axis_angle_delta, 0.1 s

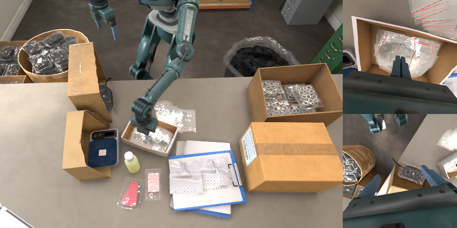R 413 57 317, 0 0 -100, 0 100 0, 110. L 579 450 57, 0 -1 -100, -38 93 -1, 2. Camera 835 827 928, -40 -35 -85, -67 74 1

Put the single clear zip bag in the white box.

right position: 0.0 0.0 0.0
left position: 0.0 0.0 0.0; rotation: -0.72 0.45 0.53 0.1; gripper: 3.2
